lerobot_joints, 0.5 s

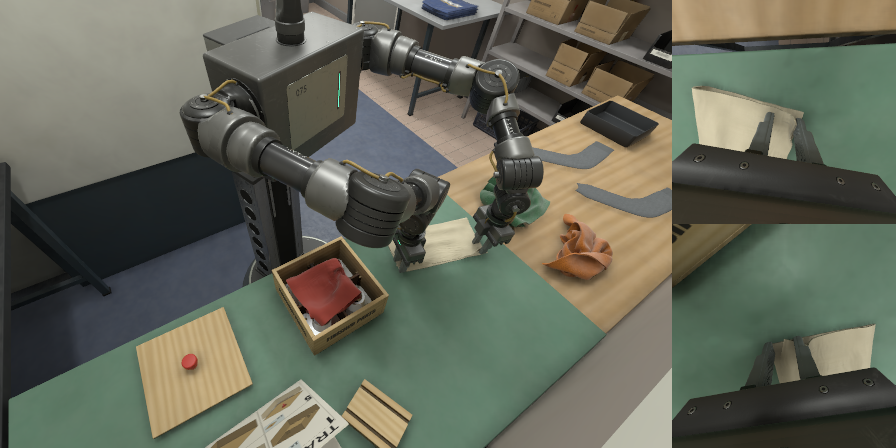R joints 93 2 -117 97 -63 0 130, 465 -38 859, 0 -1 -100, -81 58 0, 28. L joints 91 11 -120 66 -63 13 22, 618 170 860, 0 0 -100, 81 -58 0, 28. Torso joints 761. Base. Camera 614 -568 1639, -37 52 -77, 79 62 4
{"right_j1.pos": 92.8, "right_j2.pos": 1.8, "right_j3.pos": -117.1, "right_j4.pos": 96.8, "right_j5.pos": -63.2, "right_j6.pos": -0.3, "right_j7.pos": 129.8, "right_grip.pos": 26, "left_j1.pos": 91.4, "left_j2.pos": 11.0, "left_j3.pos": -120.2, "left_j4.pos": 65.6, "left_j5.pos": -62.9, "left_j6.pos": 13.4, "left_j7.pos": 21.6, "left_grip.pos": 26, "t1.pos": 761.3, "forward.pos": 0.0, "left.pos": 0.0, "turn_left.pos": 0.0}

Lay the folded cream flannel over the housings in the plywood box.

{"right_j1.pos": 95.8, "right_j2.pos": 4.0, "right_j3.pos": -116.0, "right_j4.pos": 96.5, "right_j5.pos": -64.4, "right_j6.pos": 2.8, "right_j7.pos": 127.4, "right_grip.pos": 26, "left_j1.pos": 93.3, "left_j2.pos": 7.6, "left_j3.pos": -120.5, "left_j4.pos": 59.7, "left_j5.pos": -65.0, "left_j6.pos": 17.7, "left_j7.pos": 19.3, "left_grip.pos": 26, "t1.pos": 761.5, "forward.pos": 0.0, "left.pos": 0.0, "turn_left.pos": 0.0}
